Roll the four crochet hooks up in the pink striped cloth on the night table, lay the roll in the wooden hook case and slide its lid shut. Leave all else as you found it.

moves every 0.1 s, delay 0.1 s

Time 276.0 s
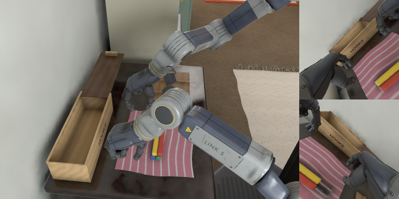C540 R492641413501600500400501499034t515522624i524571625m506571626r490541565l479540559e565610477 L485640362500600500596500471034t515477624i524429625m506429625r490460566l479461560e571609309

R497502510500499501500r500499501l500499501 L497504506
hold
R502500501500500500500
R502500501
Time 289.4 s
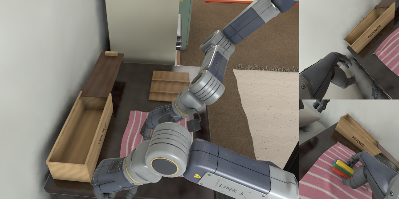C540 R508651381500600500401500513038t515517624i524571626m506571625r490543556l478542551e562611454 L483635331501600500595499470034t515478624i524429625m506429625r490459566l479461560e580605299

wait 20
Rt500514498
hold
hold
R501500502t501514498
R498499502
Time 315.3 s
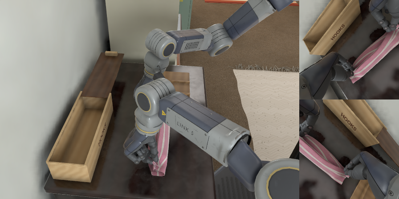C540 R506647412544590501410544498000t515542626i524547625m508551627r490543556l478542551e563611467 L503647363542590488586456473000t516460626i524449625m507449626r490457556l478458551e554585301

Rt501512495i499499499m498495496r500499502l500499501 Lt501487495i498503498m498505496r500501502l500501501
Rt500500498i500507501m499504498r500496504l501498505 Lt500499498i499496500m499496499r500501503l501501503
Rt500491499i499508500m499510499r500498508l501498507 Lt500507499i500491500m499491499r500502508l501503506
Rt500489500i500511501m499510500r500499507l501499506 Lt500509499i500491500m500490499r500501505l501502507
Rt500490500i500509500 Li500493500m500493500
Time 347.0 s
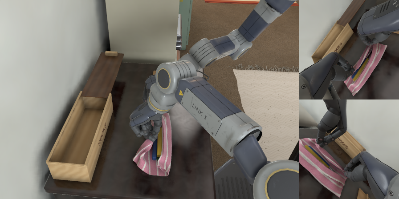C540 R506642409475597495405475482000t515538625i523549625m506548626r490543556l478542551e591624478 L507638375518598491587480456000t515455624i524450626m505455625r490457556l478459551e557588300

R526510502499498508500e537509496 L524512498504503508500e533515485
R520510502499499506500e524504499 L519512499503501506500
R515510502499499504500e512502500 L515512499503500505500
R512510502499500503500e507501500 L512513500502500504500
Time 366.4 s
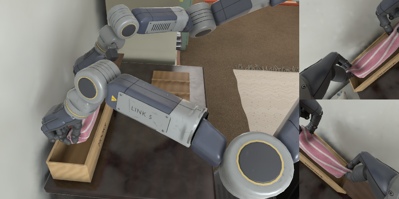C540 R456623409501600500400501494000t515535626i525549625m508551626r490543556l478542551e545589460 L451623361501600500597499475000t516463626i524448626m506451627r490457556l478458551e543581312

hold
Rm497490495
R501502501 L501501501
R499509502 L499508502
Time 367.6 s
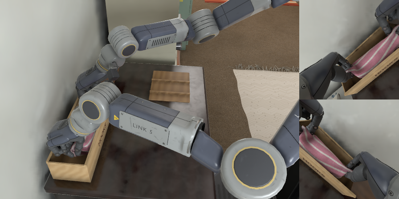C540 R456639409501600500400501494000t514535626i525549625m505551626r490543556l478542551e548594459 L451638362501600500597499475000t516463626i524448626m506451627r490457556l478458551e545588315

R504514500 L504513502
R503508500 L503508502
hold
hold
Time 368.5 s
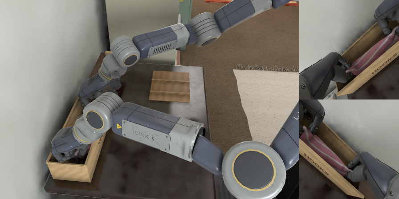C540 R456645408501600500400501494000t514536626i524549625m505551626r490543557l478541552e549596458 L451644362501600500597499475000t516463625i524448626m506450626r490458557l478459552e546590315

Rt502496499i500512499m500509500 Lt499506500i500492500m500490500r500501503
R503500502i500511499m500505500r500500502l500500502 Li500497499m500495500r500500502l500501502
Rt500499500i500505500m500501500r500500502l500500502 Lt500501500r500500502l500500501
Rr500500502 Ll500500501
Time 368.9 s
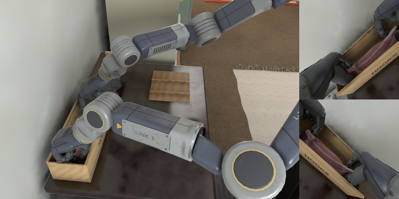C540 R456644408501600500400501494014t515532624i524562625m506562625r490541562l478540557e549596458 L451644362501600500597499475014t515468624i524439625m506439625r490459564l479461559e545590315

Rt500501500i500499500r500499503l501499503 Lr500500502
Rt500506499i500499499m500498499r500499501l501499501 Lt500497499m500501499r500501501
R503496501t501508498i500498499m500497499r500500497l500500498 L503495501t500493498i499502500m500503499r500500498l500500498
R503489501r500500497l501500497e492487492 L502485501t501491498i499503500m500504499l501500497
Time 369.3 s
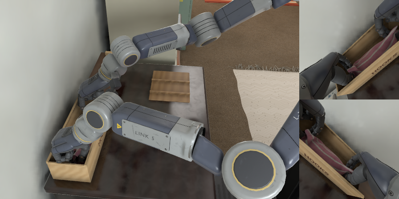C540 R456644408501600500400501494009t515536624i523561625m506560625r490541565l479539559e549596458 L451644362501600500597499475012t515466624i524439625m506439624r490460566l479461560e545590315

R502482502r500500497e491485494 L502475501t501492498i499504499r500500497
R502476502t500501500r500500497l501501498 L502469501r500500497l501499497
R503474502t500499500l500500498 L502467501t499500500i500501500
R502473501t500498501r500501498l500500498 L502467500t499510503i501497502m500496502r500500502l500500502
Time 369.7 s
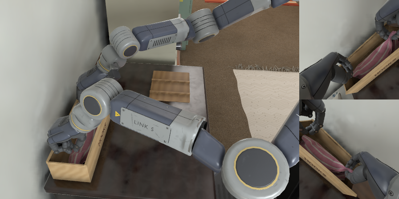C540 R456636408501600500400501494003t516540622i523560624m506558624r490541560l479540555e548593459 L451633362501600500597499475000t516457621i523443624m506443624r490459562l479460556e544586313

R502474502t500503500i500498500m500499500l500501498 L501475491500498501500t499506503i501501502m500501502r500500505l500501504e495487497
R503476504t500508497i499496499m500497498r500501498 L499487475500494501500t500502501i500499500m500500501r500500504
R504483514500501500500t501509497i499495499m500496498l500501498 L498497463500491502500t500499501i500503500m500503500l500500502
R505492527500502501500m500496499r499501498 L498504461500490502500
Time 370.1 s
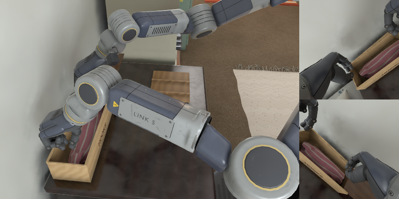C540 R456624411501600500400501494000t516545621i523556624m506555623r490542558l479541553e546590462 L450624352499600500598501483005t515463624i523442625m506442625r491459566l479461559e546582308

R505498530t499492504i501500502m500501503r500498508l500498507 L499507472500492502500i500502500
R503500518500501500500t499492503i501504501m500504502 L501504489
R502501506t500500501i500499500m499500500r500499505l501499504
Rt500497501i500499501m500500501r500500502l500500502 L502500501
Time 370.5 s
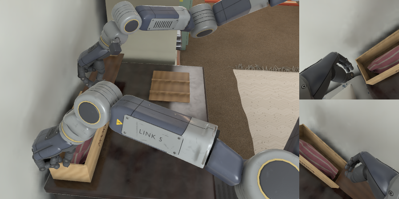C540 R457624418500600500400500496003t515539624i523558625m506557625r490540565l478539559e548592467 L449626344497600501599503490004t515463625i523444626m506444625r491459566l479461560e549584306

R503500501i500498501m500499501l500500501
R503499506r500500501 L503501500
R504500514 L503504499
R505501524500501501500 L503511500
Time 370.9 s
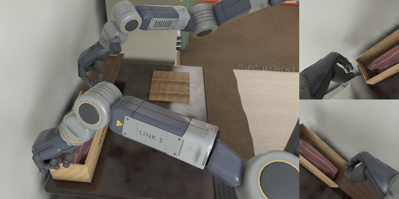C540 R457623421500600500400500496003t515537624i523556626m506556625r490540566l478539560e548593468 L450627344497600500599503490004t515463625i523444625m506444625r491459566l479461560e549584306

R506501532500502501500 L503518503500499501500
R506500541500503500500 L502520504
R507501549500503500500 L502518505500500500500
R507501553500502501500 L503515505
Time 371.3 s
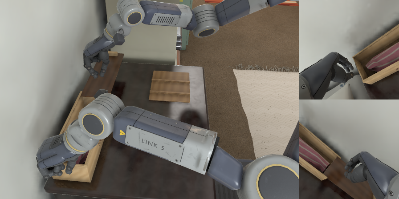C540 R459623438499600500400499500003t515537624i523556626m506556625r490540566l478539560e554597477 L450634344496600501599504490004t515463625i523444625m506444625r491459566l479461560e550588307

R508501554500503501500e509501520 L503512505
R508500554500503501500 L503507503
R508501554500503500500
R508501554500503500500
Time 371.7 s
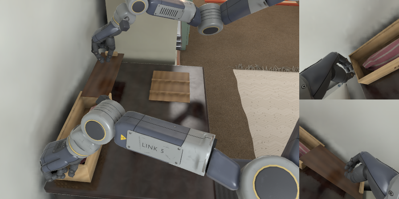C540 R461624458498600500400498504003t515537624i523556626m506556625r490540566l478539560e559599485 L450638346497600500599503490004t515463625i523444625m506444625r491459566l479461560e550590308

R508501554500503501500
R507501552
R507501549500502501500e503493512
R506502539500502501500
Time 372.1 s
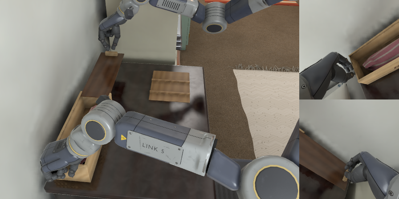C540 R463624481497600500400497507003t515537624i523556626m506556625r490540566l478539560e565601492 L450638346497600501599504490004t515463625i523444625m506444625r491459566l479461560e550590308

R505506528500502500500 L502500501
R503512515
R502516506
R502518501
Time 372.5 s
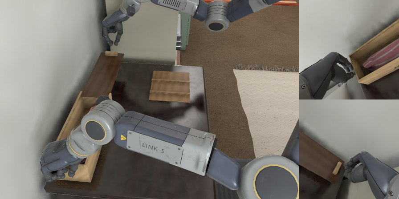C540 R465627491497600500401497510003t515537624i523556626m506556625r490540566l478539560e569601496 L450638345497600501599503490004t515463625i523444625m506444625r491459566l479461560e550590308

R501516500
R502511499
R502505500
hold
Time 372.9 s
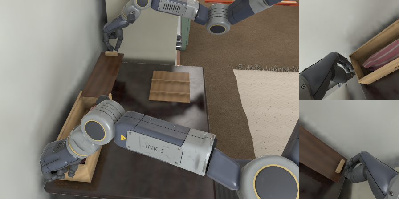C540 R465633491497600500401497510003t515537624i523556626m506556625r490540566l478539560e570603495 L450638345497600501599503490004t515463625i523444625m506444625r491459566l479461560e550590308

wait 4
R501500500
hold
hold
R501500491
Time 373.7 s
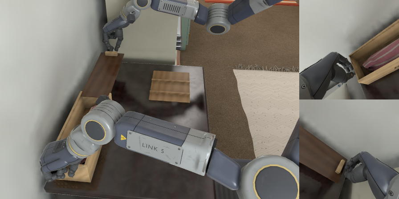C540 R464633491497600500401496510003t515537624i523556626m506556625r490540566l478539560e570603495 L450638345497600501599504490004t515463625i523444625m506444625r491459566l479461560e550590308

R500500479
R499501469
R498501461i501501500
R497501456e483496485 Li501499500
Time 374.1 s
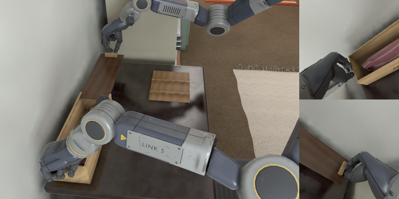C540 R464632482497600501401496510003t515537624i523555625m506556625r490540566l478539560e568604491 L450638345497600500599504491004t515463625i523444625m506444625r491459566l479461560e550590308

R497501455i501502500e482494484
R497500457e481494482 L503499504
R498500457e481494480
R498500456e481493479 L503500505
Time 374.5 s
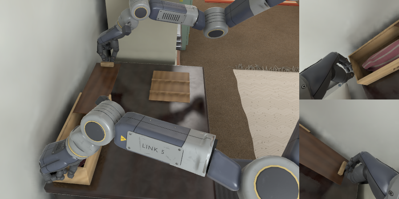C540 R462632467497600501401497510003t515537624i523555625m506556625r490540566l478539560e565604487 L450638345496600500600504491004t515463625i523445625m506444625r491459566l479461560e551590308

R497500456i501502501e480491478
R497500457 Li501498501
R498500457
R498501456i502502500
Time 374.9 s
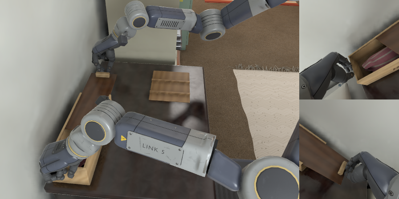C540 R460632447497600501401497510004t515537624i523556626m506556625r490540566l478539560e558602478 L450637345496600500600504491004t515463625i523444625m506444625r491459566l479461560e551590308

R498501457 Li501498500
R498500461
R499500467
R500500476
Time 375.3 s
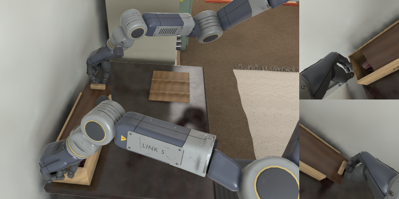C540 R458632431497600501401497510004t515537624i524556625m506556625r490540566l478539560e553600470 L450637344496600500600504491004t515463625i523444625m506444625r491459566l479461560e551590308

R501500485i500502501 Li502498501
R501500490
R501500491
R501500492 Li501499500
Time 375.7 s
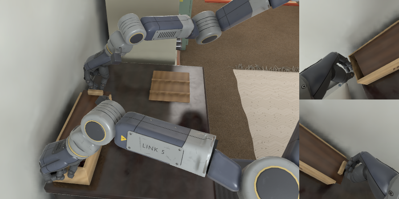C540 R458632425497600501401497510004t515537624i524556625m506556625r490540566l478539560e552599467 L450637345496600500600504491004t515463625i524443626m506444625r491459566l479461560e551590308

R502500492
R502500491 Li500499500
R502500491
R501500491
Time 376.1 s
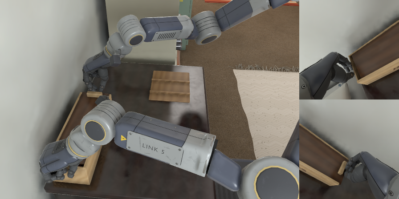C540 R458632423497600501401497510004t515537624i524557625m506556625r490540566l478539560e552598466 L450637345496600500600504491004t515463625i524444625m506444625r491459566l479461560e550590308

R501500492
R502500494
hold
Li501499501
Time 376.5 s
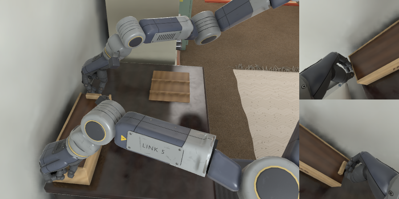C540 R457632421497600501401497510004t515537624i523556625m506556625r490540566l478539560e551598465 L450637345496600500600504491004t515463625i524444625m506444625r491459566l479461560e551590308

hold
L503500504t500503500i501495501m500496500
R503498503e495492497 L502498498t500504500i500493501
R505494509t500496500i502506500m500504500 L502493493i500493500
R508484511i501506500 L505481491
R513476509i500503500 L509469494t500502499m500498500e499487492
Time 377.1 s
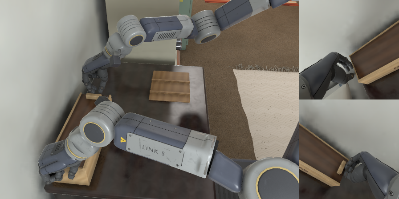C540 R458631422496600500401496510006t515536624i524559626m506557625r490540566l478539560e551597467 L450636343497600501599504490012t515466625i524438626m506440625r491459566l479461560e551589307

R521470505t500490500i499508500m500510500 L516462496t500510500i500492500m500489500e501485489
R530471504t500483500i499515500m500517500 L523462497t500519500i500484500m500482500e505488487
R539477503t500483500i499516500m500517500 L534469499m500484500e513496485
R545483503 L544477499e520502483
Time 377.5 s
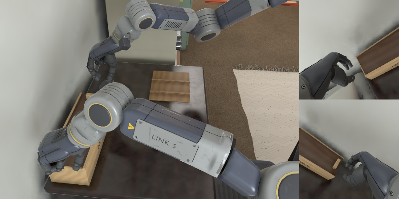C540 R466619424496600500401496510028t515526625i524569626m506569625r490540566l478539560e553598471 L456621340496600501599504490032t515476625i524429626m506429625r491459566l479461560e554584301

R547485503 L548482499e524504483
R547485503t500498500 L549483499e525505485
R544486502 L547484499e524504487
R540488502 L543486500e522503489
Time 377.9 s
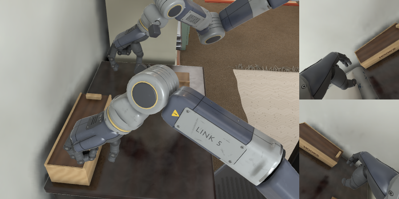C540 R485611425496600500401496510049t515515625i523579626m506579625r490540566l478539560e558604475 L475612339496600500599504490050t515486625i524421626m506420625r491459566l479461560e565585292

R530491503 L533489501
R521494502 L523493501
R511498501 L512497501
hold
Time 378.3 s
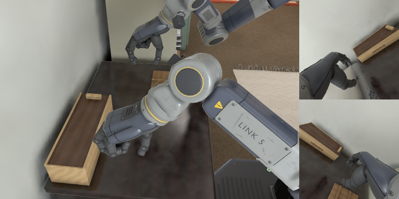C540 R498607426496600500401496510050t515514625i523579626m506579625r490540566l478539560e561606477 L489607339496600500599504490050t515486625i524421626m506420625r491459566l479461560e573586288

R501501501
hold
hold
hold
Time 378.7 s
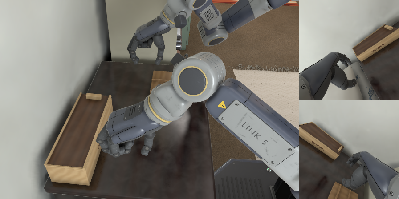C540 R499607426497600500401496510050t515514625i523579626m506579625r490540566l478539560e561606477 L490607339497600501599503490050t515486625i524421626m506420625r491459566l479461560e574586288

hold
hold
hold
hold
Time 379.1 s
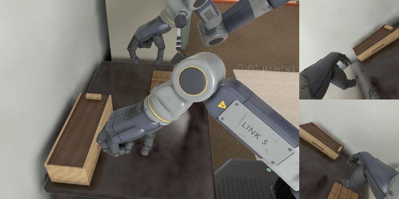C540 R499607426497600500401497510050t515514625i523579626m506579625r490540566l478539560e561606477 L490607339497600501599503490050t515486625i524421626m506420625r491459566l479461560e574586288

hold
hold
hold
hold
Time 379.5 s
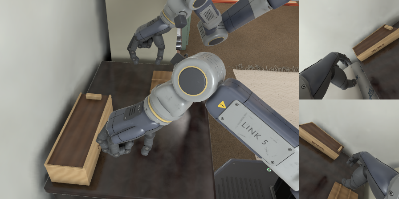C540 R499607426497600500401497510050t515514625i523579626m506579625r490540566l478539560e561606477 L490607339497600501599503490050t515486625i524421626m506420625r491459566l479461560e574586288

done
